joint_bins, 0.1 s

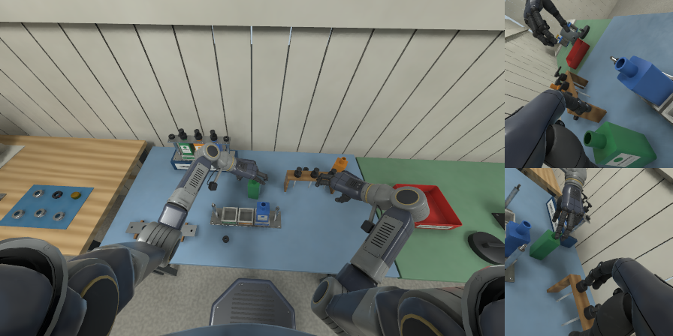R joints -6 10 44 104 47 -95 -82, 451 -252 227, 33 11 -94, 58 76 29, 70, tips 15 4 124, 24 89 125, 7 89 125, -10 40 66, -21 39 59. L joints 13 33 -30 62 62 -75 -97, 537 29 147, 26 -20 -94, 16 97 -16, 95, tips 15 9 124, 23 -99 126, 6 -103 125, -10 -40 66, -22 -39 60. Torso joints 745. Base. Camera 108 3 798, 60 3 -80, 5 -100 0

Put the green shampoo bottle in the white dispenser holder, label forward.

128 128 128 128 128 128 128 188 128 128 128 128 128 128 128 128 128 128 128 128 128 128 128 128 129 128 127 128 128 127 253 128 128 128 128 128 128 128 128 128 128 128 128 128 128 128 128 128 128 128
